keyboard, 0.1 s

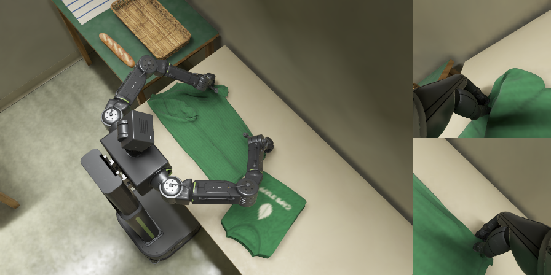R 204 2002 806, -14 99 -10, 79 17 59, 0, tips 13 29 105, 22 40 105, 4 42 107, -11 38 102, -23 40 92. L -52 2015 1184, 0 100 0, -35 0 -94, 0, tips 12 -29 105, 20 -39 105, 3 -40 106, -11 -38 102, -23 -40 92. Base. Camera 2030, -4 92 40, 100 4 0

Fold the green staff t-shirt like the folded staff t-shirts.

L> r5 w1 e1
